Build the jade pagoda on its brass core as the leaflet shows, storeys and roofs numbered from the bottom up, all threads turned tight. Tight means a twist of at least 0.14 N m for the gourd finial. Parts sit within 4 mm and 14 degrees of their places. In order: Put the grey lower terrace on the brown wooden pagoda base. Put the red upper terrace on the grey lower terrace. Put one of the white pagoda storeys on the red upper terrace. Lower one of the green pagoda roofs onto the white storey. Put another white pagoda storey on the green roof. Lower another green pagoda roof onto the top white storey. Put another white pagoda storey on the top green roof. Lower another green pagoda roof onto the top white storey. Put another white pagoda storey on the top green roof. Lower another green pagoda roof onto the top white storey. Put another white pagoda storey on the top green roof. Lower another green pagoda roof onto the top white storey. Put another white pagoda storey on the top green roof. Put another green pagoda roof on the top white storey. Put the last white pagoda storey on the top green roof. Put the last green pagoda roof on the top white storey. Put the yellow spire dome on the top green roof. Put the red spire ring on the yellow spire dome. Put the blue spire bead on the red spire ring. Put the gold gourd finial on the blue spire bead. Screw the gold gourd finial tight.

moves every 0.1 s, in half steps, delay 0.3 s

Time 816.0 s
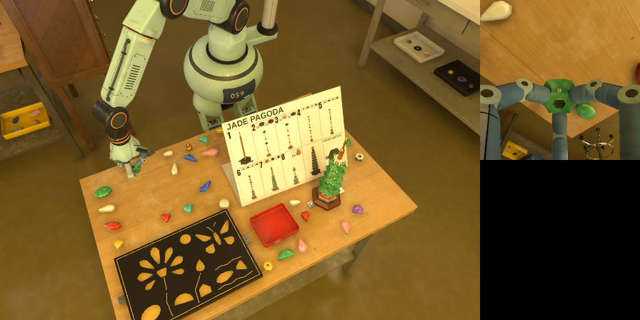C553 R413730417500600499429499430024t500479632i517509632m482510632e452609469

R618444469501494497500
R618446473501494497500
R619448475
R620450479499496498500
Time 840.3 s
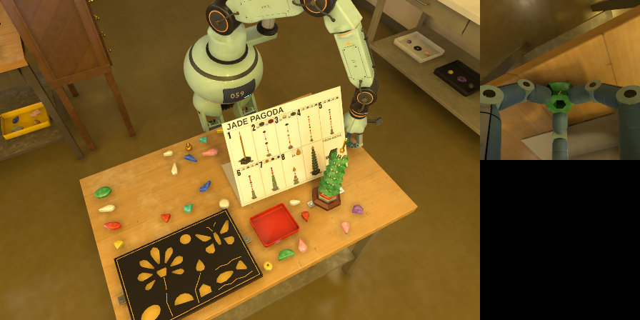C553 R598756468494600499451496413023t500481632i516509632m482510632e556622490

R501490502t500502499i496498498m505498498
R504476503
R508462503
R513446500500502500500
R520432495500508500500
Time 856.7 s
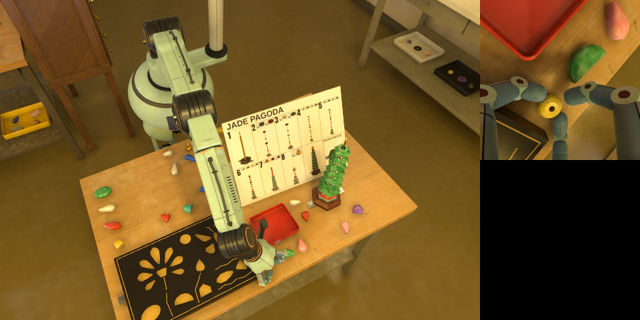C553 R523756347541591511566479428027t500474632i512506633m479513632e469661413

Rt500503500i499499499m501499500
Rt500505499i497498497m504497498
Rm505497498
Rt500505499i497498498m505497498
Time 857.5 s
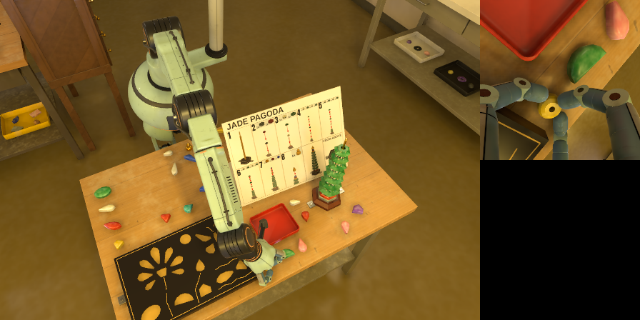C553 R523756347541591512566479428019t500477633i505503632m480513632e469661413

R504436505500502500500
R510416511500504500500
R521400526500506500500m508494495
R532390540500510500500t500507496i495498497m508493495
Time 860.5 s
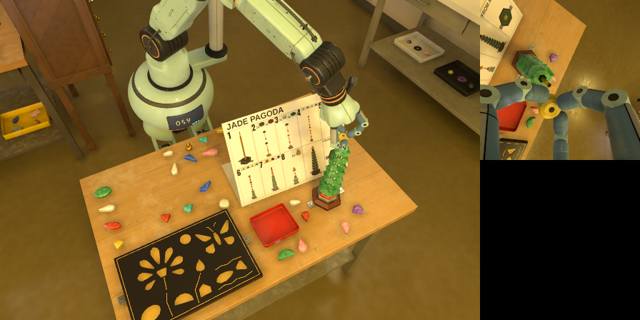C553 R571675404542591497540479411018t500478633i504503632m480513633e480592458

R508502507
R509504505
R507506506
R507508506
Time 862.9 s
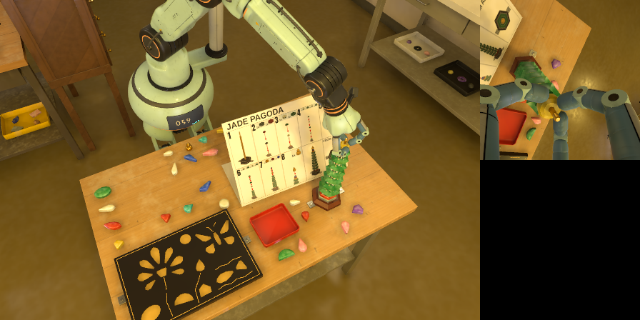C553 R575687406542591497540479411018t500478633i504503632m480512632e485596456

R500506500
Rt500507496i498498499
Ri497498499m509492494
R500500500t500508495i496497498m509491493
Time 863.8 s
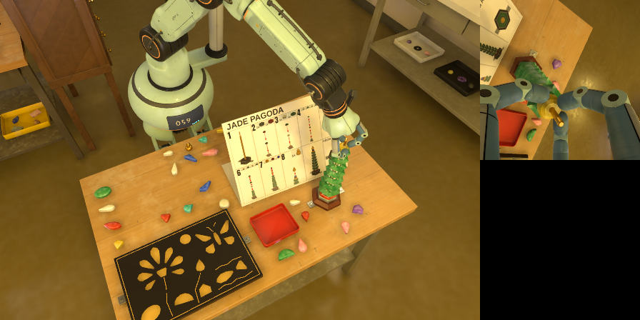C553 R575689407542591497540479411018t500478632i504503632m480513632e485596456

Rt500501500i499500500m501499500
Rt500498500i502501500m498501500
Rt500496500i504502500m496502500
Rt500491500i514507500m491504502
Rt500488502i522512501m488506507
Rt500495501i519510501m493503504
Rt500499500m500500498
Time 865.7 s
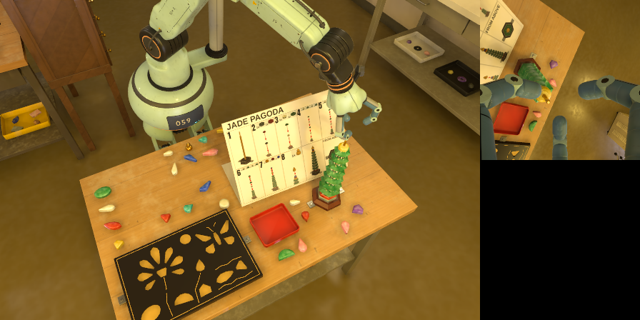C553 R575670412541591497538480410046t500469633i526515633m473515633e481590462

R498514631503512512500
R495526631504514514500
R492534630504514514500
R488544625505514511500
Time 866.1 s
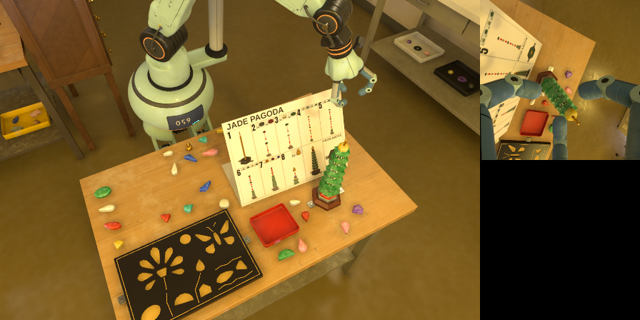C553 R575667437535594494532482407046t500469633i526515633m473515633e477583474

R484554620505514511500
R480564613506514513500
R478574608506514513500
R474582600505514511500
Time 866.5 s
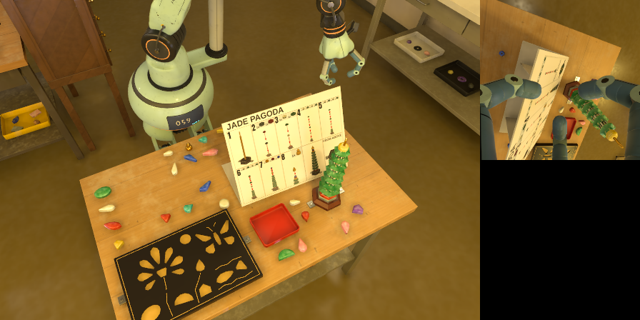C553 R573674465526596493523486404046t500469633i526515633m473515633e477581482

R470592591508514512500
R466600578507514510500
R461610567507514510500
R459614555507514510500
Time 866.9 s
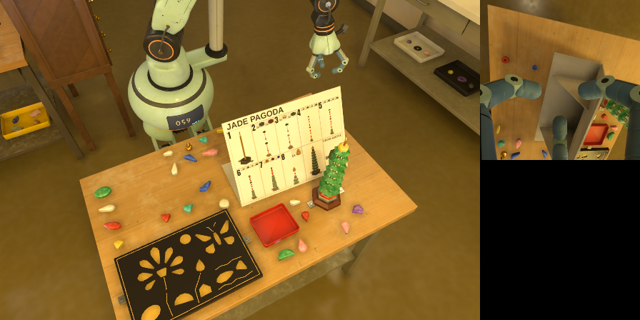C553 R567690489516598493513491401046t500469633i526515633m473515633e483583489

R458616542507512510500
R456616529506512508500
R459610521505510506500
R467590515504508505500
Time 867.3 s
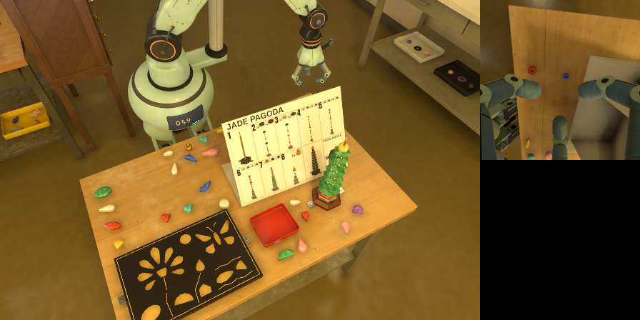C553 R558713504507600496503496400046t500469633i526515633m473515633e494589494

R476570514504506503500
R484548512504504503500
R492526511
R496512506
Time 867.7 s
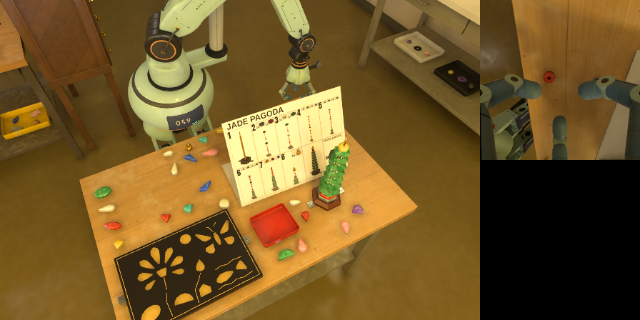C553 R550737509501600499495499400046t500469633i526515633m473515633e505600497

hold
hold
hold
R495514498t500503500i495497500m504498500
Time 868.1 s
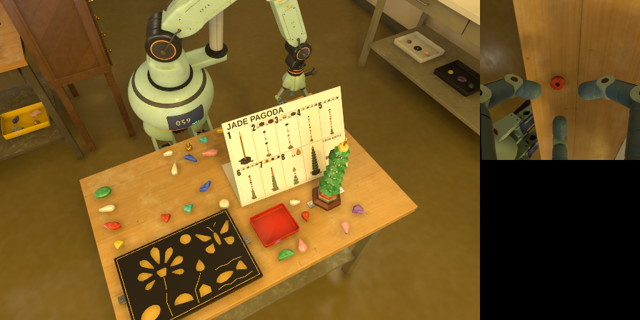C553 R547744511500600500493500400046t500469633i526515633m473515633e509604498

R490532498
R493540499t500503500m504498500
R496540500t500505500m504498500
R497534499t500504499i498498499m502499499
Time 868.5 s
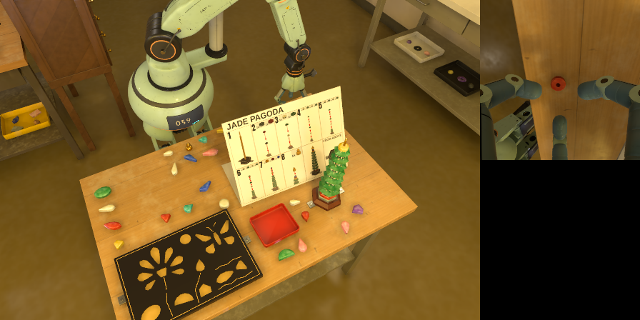C553 R546746511500600500493500400042t500470633i525514633m474515633e509605498

R499528498t500503500i499499500m502499500
R499522498t500501499i497498498m502499499
R500516500t500499500i499500500m500500501
R500510500t500501499i497499499m503498499
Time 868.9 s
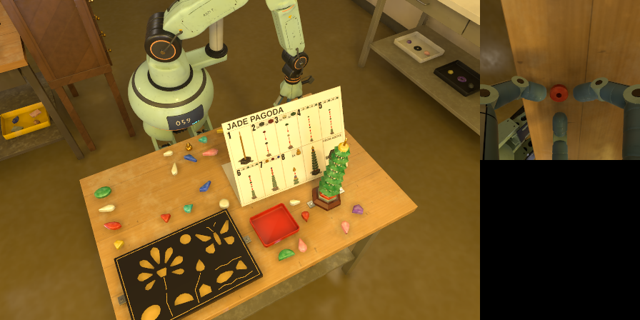C553 R545754511500600500494500400033t500475632i521512633m478512632e514610498

R500508500t500500501i501501501m500500501
hold
hold
Rt500505500i496498500m504498500
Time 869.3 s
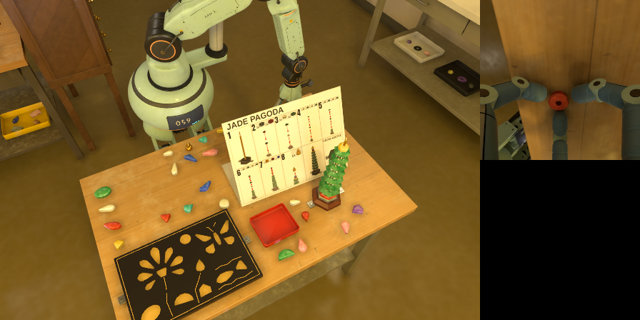C553 R545757511500600500493500400031t500475632i519511632m480512632e516613498

hold
Rt500505500m504498500
Rt500504500i496497500m504498500
Ri496497500m504498500
Rt500499500i500499500m500499500
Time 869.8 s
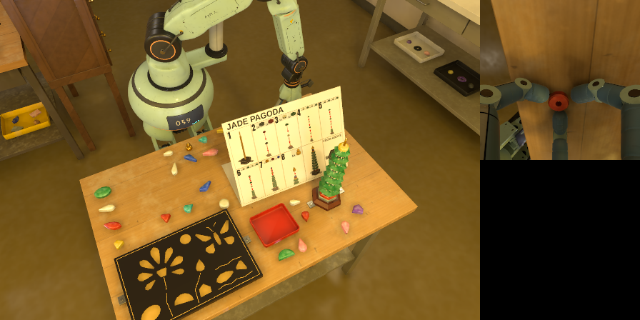C553 R545757511500600500493500400025t500479632i518511632m482510632e516614498

Rt500501499i497498498m503498498
Rt500503497i495497496m505497496
Rt500505497i493497496m506496496
R500494500i494497496
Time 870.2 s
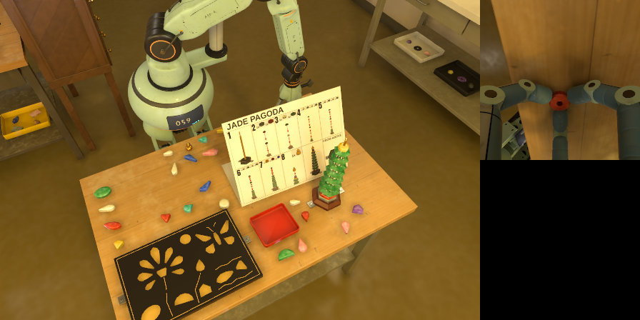C553 R545757511500600500493500400020t500481633i515509633m484509633e516613498

R500484500t500505498i493497496m506496497
R500470500
R498460501
R496444495500502500500
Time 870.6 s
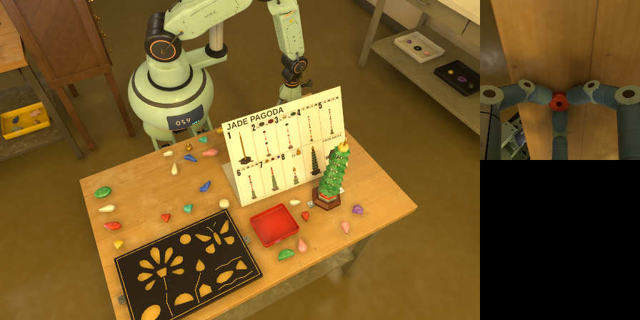C553 R545757511500600500493500400019t500482632i515508632m485508631e516613498

R494426487500504500500
R488406475500508500500
R484394461499510503500
R481388449499510503500
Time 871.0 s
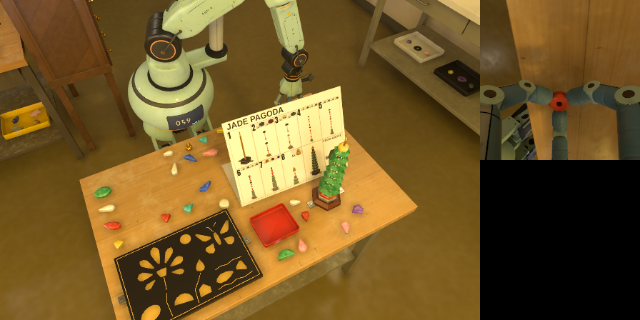C553 R545748511501600500493500400019t500482632i514509632m485508632e511606497

R481388445501510502500
R481388436501512502500
R484396433499514503500
R487398426498514501500
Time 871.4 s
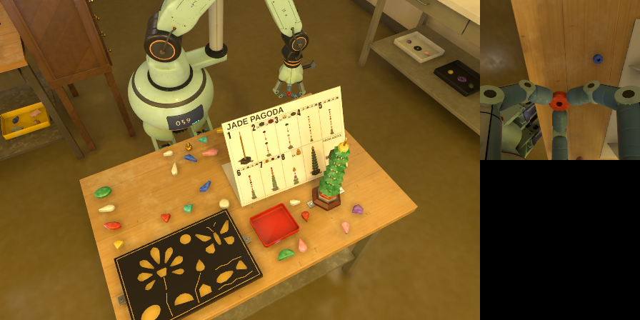C553 R542726503501600500487500401019t500482632i514509632m485508632e495591492

R489400421498514501500
R493402415499514503500
R497408409499514503500
R503414403498514501500
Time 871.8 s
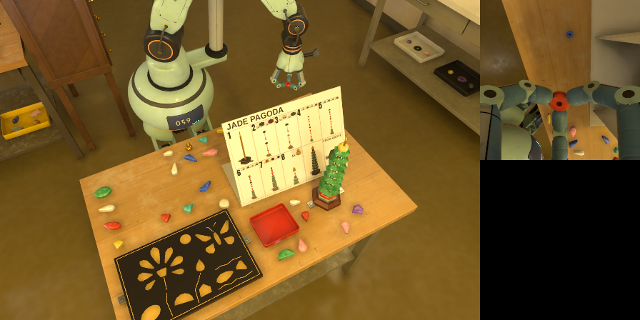C553 R539703488501600500477500403019t500482632i514509632m485508632e476579486

R508422399498514501500
R516432393499514503500
R525446389499514503500
R537462385498514501500
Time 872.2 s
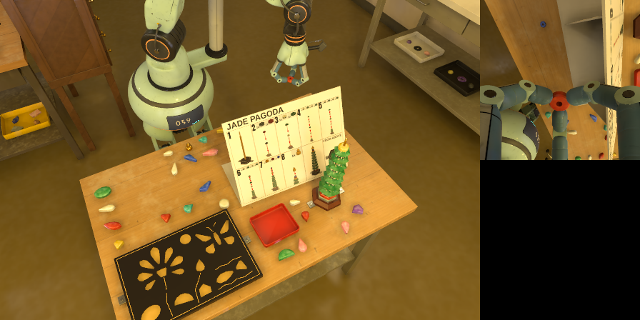C553 R538683469501600500467501406019t500482632i514509632m485508632e464575483

R544474382498514501500
R552492385498512501500
R560508388497512499500
R566524396497510499500
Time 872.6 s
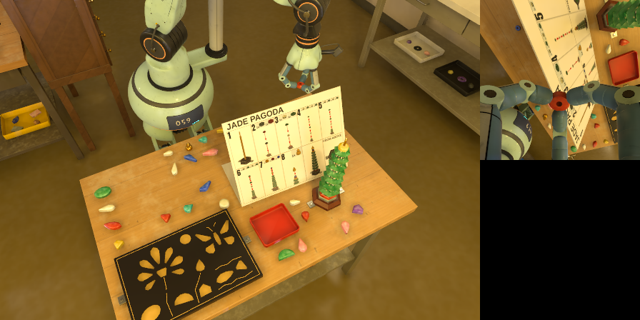C553 R543670445500600501457501410019t500482632i514508632m485508632e468578477

R566532409497510499500i494496497m507496496
R560534425497508499500
R550530441497506499500
R536520459499504498500
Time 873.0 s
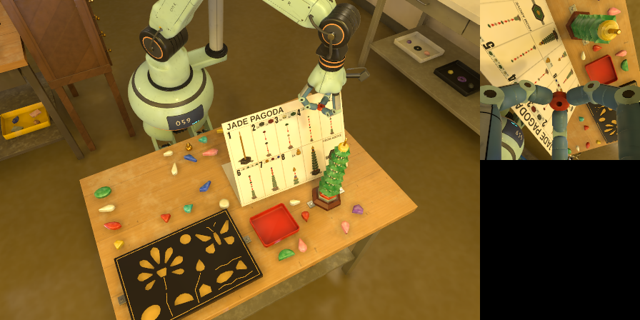C553 R556671421500600501449501414019t500482632i514508632m485508632e483590465

R523512474499504498500
R512506488
hold
hold
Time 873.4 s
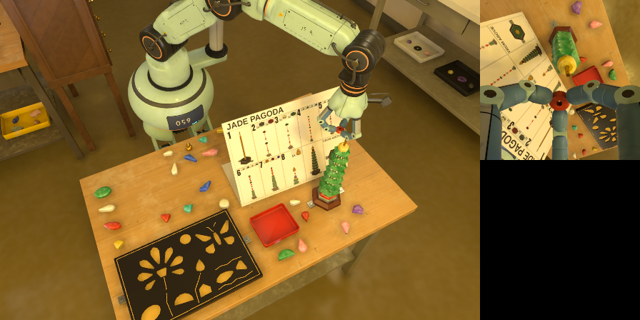C553 R567676408500600501445501416018t500482632i515508632m486508632e494605456

hold
hold
R504502498501500497500
R508502498505500496500
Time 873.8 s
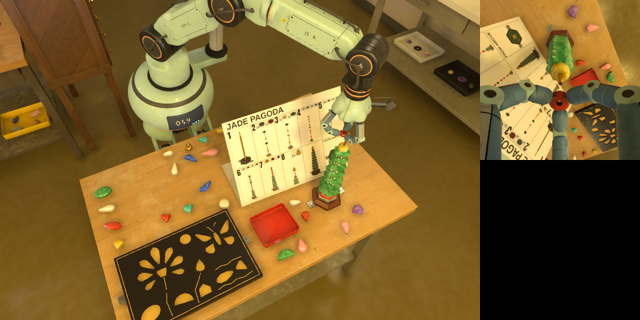C553 R568677407500600500444500417018t500482632i515508632m486508632e496607455

R510504498506500493500
R510504498506500493500
R508504498506500495500
R506508499505500496500
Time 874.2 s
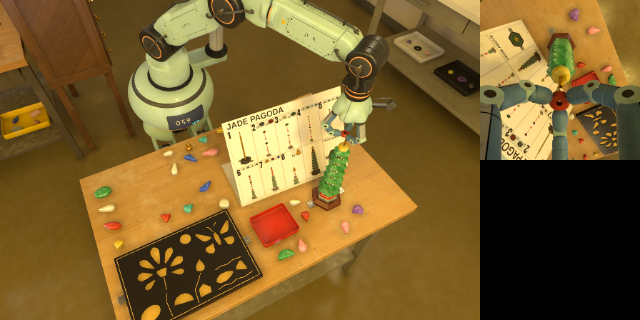C553 R569678406503600502444503417018t500482632i515508632m486508632e496608454

R504510498503500496500
R502512499
R502512499
R500512500
